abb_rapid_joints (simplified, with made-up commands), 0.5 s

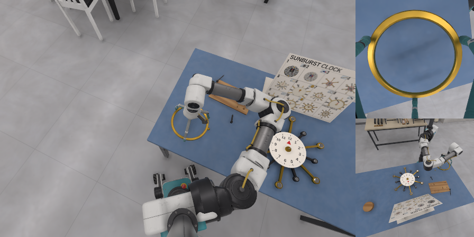R joints 87 51 -72 120 -91 102 157, 426 -151 888, 0 0 -100, -1 100 0, 175, tips 0 -110 190, 95 55 190, -95 55 190. Torso joints 258. Base. Camera 138 -18 1755, 35 -8 -93, -22 -98 0
MoveAbsJ [87.2,51.2,-72.4,119.7,-90.8,101.6,156.6], v10, fine, tool0;
g_MoveTo 174.9;
Set_thumb [0.0,-109.6,190.0];
Set_index [95.2,55.1,189.8];
Set_middle [-94.8,55.3,190.5];
Set_torso [257.7];
Set_base [0.0,0.0,0.0];

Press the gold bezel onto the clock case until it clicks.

MoveAbsJ [84.6,82.6,-69.0,131.0,-85.8,97.8,137.6], v300, fine, tool0;
Set_thumb [0.0,-95.5,195.9];
Set_index [76.0,43.3,197.8];
Set_middle [-75.2,43.0,198.7];
Set_torso [256.8];
